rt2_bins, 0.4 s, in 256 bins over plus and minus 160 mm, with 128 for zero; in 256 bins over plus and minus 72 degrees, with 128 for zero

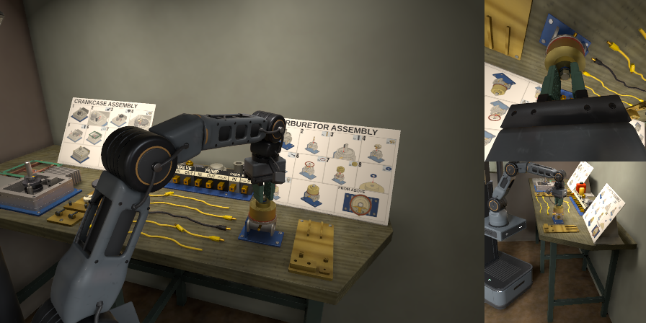R 531 121 134, 0 0 -100, -99 13 0, 20. Base. Camera 92 -457 514, 50 78 -37, 85 -53 2

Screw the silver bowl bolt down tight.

0 128 128 128 128 128 211 200 128 128 128
